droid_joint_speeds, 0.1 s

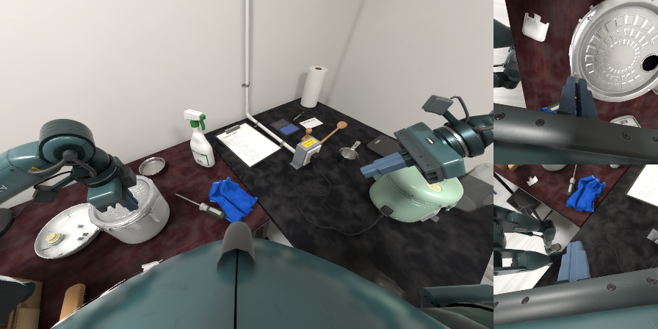R joints 87 97 -83 122 -49 69 -62, 336 -287 296, 11 70 -71, 99 -17 -1, 0. L joints 41 67 -40 131 -102 104 168, 335 285 194, 1 1 -100, 92 40 1, 4. Torso joints 401. Base. Head -2 47. Camera 108 -3 578, 68 -3 -74, -4 -100 0

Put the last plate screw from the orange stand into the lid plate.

[0.00, 0.00, 0.00, 0.00, 0.00, 0.00, 0.00, 0.97, -0.17, 0.10, -0.05, 0.00, -0.12, -0.19, -0.07, 0.95, 0.000, 0.000, 0.000, 0.00, 0.00, 0.00]
